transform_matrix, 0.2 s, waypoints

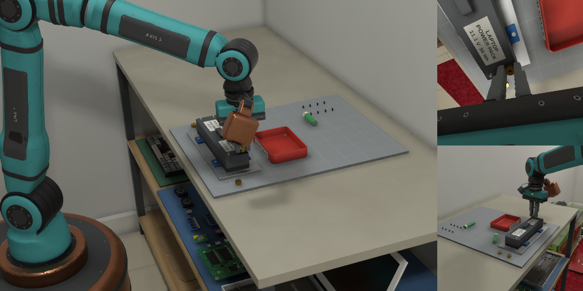R 650 -217 75, 0 0 -100, 99 11 0, 14. Camera 541 -1786 898, 3 89 -46, 100 -7 -7
matrix: -0.113 0.994 -0.003 0.650 0.994 0.113 -0.001 -0.217 0.000 -0.003 -1.000 0.075; gripper: 0.014

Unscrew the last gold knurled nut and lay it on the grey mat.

matrix: -0.682 0.732 -0.003 0.650 0.732 0.682 -0.001 -0.217 0.001 -0.003 -1.000 0.074; gripper: 0.000
